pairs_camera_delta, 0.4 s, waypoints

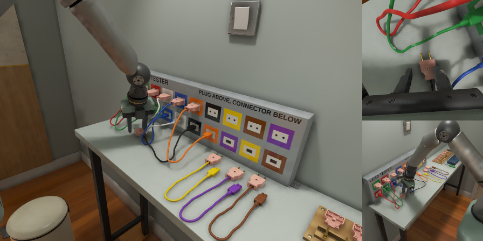R -168 27 815, -15 77 62, 91 -14 39, 44. Camera 403, 4 -91 -41

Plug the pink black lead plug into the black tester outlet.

position x=+5 y=+2 z=+1 rotation rx=+1.7 ry=+0.1 rz=+0.5 grip=+1
